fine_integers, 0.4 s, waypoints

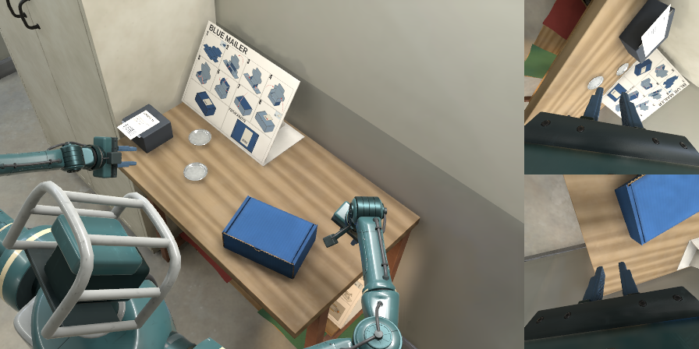R 598 -216 177, 24 22 -95, 8 97 24, 26. L 493 442 143, 79 -11 -60, 59 37 71, 30. Base. Camera -163 -496 1340, 52 38 -76, 58 -81 0
59789,-21599,17704,1637,28816,3394,2604,49306,44249,14264,13205,18473,5292,3026,0,0,0

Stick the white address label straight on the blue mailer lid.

59783,-21570,17723,1637,28818,3386,2604,50860,56785,12708,15176,14097,8437,3026,9,7,1
